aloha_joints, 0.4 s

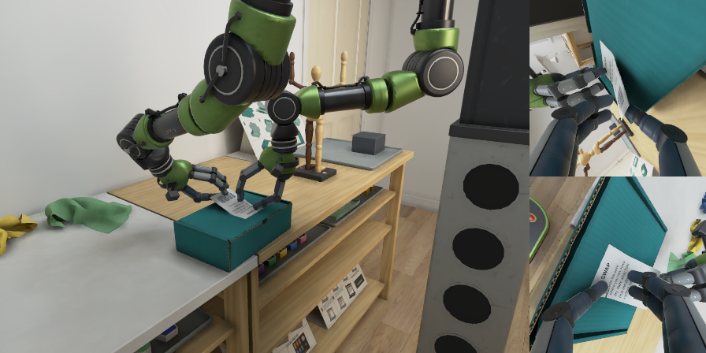R joints -42 -10 95 0 -89 5, 367 33 101, 47 36 -81, 64 49 59, 27, tips 0 -22 145, 12 22 147, -12 22 146. L joints -2 15 57 32 -74 -155, 446 55 109, -55 -69 -47, 63 2 -78, 14, tips 0 16 145, 12 -15 146, -12 -15 146. Torso joints 844. Base. Camera -152 657 436, 57 -75 -32, -80 -60 -1
[-0.030, 0.256, 0.992, 0.563, -1.300, -2.707, 0.11, 0.000, 0.016, 0.145, 0.012, -0.015, 0.146, -0.012, -0.015, 0.146, -0.742, -0.182, 1.666, 0.004, -1.545, 0.084, 0.21, 0.000, -0.022, 0.145, 0.012, 0.022, 0.147, -0.012, 0.022, 0.146, 0.844, 0.000, 0.000, 0.000]

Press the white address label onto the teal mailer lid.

[-0.009, 0.332, 0.933, 0.558, -1.318, -2.716, 0.10, 0.000, 0.016, 0.145, 0.012, -0.014, 0.146, -0.012, -0.014, 0.147, -0.742, -0.185, 1.657, 0.007, -1.539, 0.084, 0.33, 0.000, -0.036, 0.147, 0.012, 0.022, 0.147, -0.012, 0.022, 0.146, 0.843, 0.000, 0.000, 0.000]
